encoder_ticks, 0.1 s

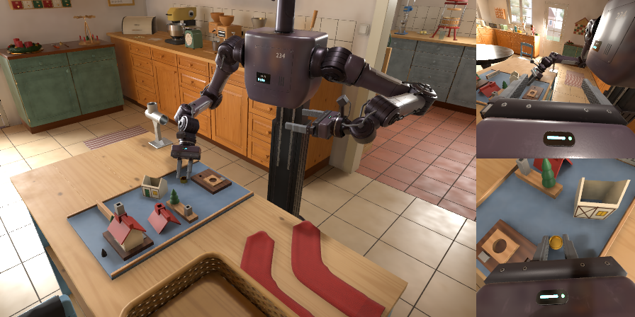R joints -14 32 -3 117 -43 -41 -138, 468 -188 39, 58 30 -75, 46 -89 0, 27. L joints -43 65 42 126 -57 63 -137, 312 197 317, -4 -100 -7, -100 4 6, 110. Torso joints 750. Base. Camera 1222 553 712, -73 -47 -50, -55 84 1
1885,2407,2009,3377,1558,1578,478,27,1556,2788,2529,3480,1404,2765,487,110,750,0,0,2048

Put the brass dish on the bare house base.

1916,2394,2018,3416,1465,1524,560,19,1556,2787,2529,3479,1403,2765,487,110,750,0,0,2048
